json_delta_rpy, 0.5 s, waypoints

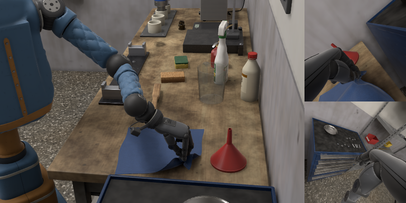R 431 -99 400, 0 0 -100, 100 0 0, 96, tips 17 -13 122, 29 106 124, 6 107 125, -18 107 121. L 641 387 43, 14 16 -98, -67 -71 -21, 0, tips 15 -47 123, 24 -51 125, 6 -49 124, -14 -42 57. Camera 1445 -249 781, -74 49 -47, 57 82 -5

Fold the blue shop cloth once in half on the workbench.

{"right": {"position": {"x": -0.5, "y": -0.1, "z": 0.6}}, "left": {"position": {"x": -67.1, "y": 4.5, "z": 10.7}, "rotation": {"roll": 9.9, "pitch": -9.6, "yaw": 1.6}, "thumb": {"thumb_x": 8.0, "thumb_y": -37.3, "thumb_z": -23.7}, "index": {"index_x": -1.9, "index_y": 23.6, "index_z": -12.2}, "middle": {"middle_x": 0.0, "middle_y": 17.1, "middle_z": -12.0}, "ring": {"ring_x": 0.2, "ring_y": 0.7, "ring_z": 0.1}}}
